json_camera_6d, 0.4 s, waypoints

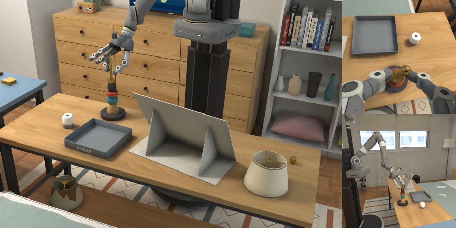R -278 -213 1852, -39 92 -3, -83 -34 45, 23, tips 0 -25 175, 30 119 162, 0 22 178, -30 123 158. Base. Camera 940, 3 -88 -47
{"arm": {"position": [-0.278, -0.213, 1.852], "rotation": [-0.401, -0.198, -0.895, -0.828, -0.340, 0.446], "gripper": 0.023, "thumb": [0.000, -0.025, 0.175], "index": [0.030, 0.119, 0.162], "middle": [0.000, 0.022, 0.178], "ring": [-0.030, 0.123, 0.158]}, "base": [0.000, 0.000, 0.000]}

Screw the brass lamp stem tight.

{"arm": {"position": [-0.281, -0.214, 1.850], "rotation": [-0.104, 0.061, -0.993, -0.983, -0.159, 0.093], "gripper": 0.024, "thumb": [0.000, -0.025, 0.175], "index": [0.030, 0.125, 0.156], "middle": [0.000, 0.022, 0.178], "ring": [-0.030, 0.125, 0.156]}, "base": [0.001, 0.000, -0.001]}
